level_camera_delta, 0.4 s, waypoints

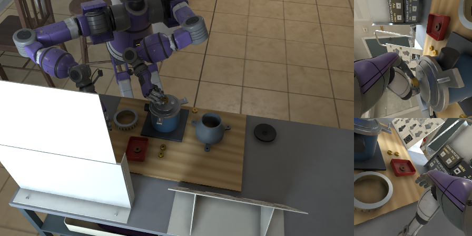R -320 1053 891, 1 100 -1, 53 -1 -85, 96, tips 15 -23 117, 21 117 118, 4 118 119, -12 118 115. L -54 975 941, 81 58 -12, 15 0 99, 9, tips 16 -31 123, 15 -67 125, 7 -44 70, -10 -40 62. Base. Camera 1148, 0 76 65, 100 -1 0

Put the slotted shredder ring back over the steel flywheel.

R500500499t500500500i500500500m500499499 L501500499499535500491t506453472i511549469m500500496r500499496 B500500500
